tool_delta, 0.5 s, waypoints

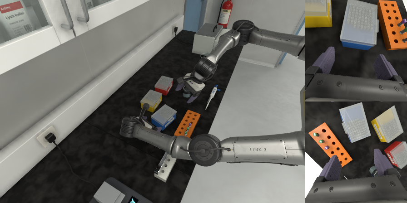R 149 586 647, -42 91 -2, -59 -26 77, 79. L -25 706 546, 52 64 56, 73 0 -68, 94. Camera 764, -2 70 71, 100 2 0

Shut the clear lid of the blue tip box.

R495498488500500500515 L521500438500500499500
